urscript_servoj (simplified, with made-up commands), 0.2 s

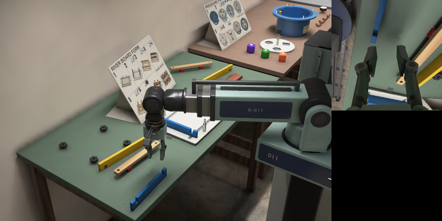R joints 61 88 21 21 -1 -88 96, 293 -439 100, -1 -1 -100, 40 -92 0, 33. Torso joints 655. Base. Camera 1165 264 994, -67 -51 -54, -59 80 -1
servoj([1.0596, 1.5373, 0.021, 0.021, -0.0100, -1.5368, 1.6711])
rq_move(168)
set_torso([0.655])
set_base([0.000, 0.000, 0.0000])

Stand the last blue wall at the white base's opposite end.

servoj([0.9532, 1.5149, 0.027, 0.027, -0.0014, -1.5151, 1.9954])
